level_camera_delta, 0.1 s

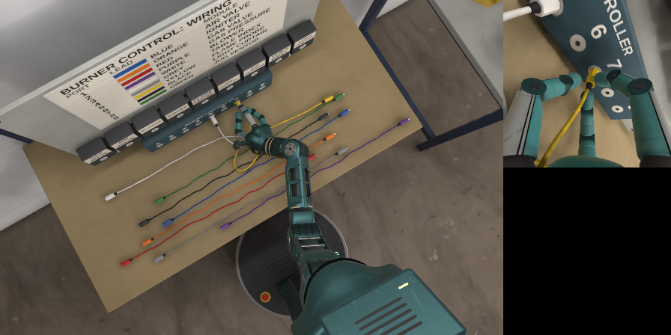R -29 1240 342, -49 30 82, 67 -47 57, 20, tips 0 -18 152, 17 10 152, -16 9 152. Base. Camera 1281, 0 99 13, 100 0 0

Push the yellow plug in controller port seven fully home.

R500500500500500500504t500498501i502501500m498501501 B500500500
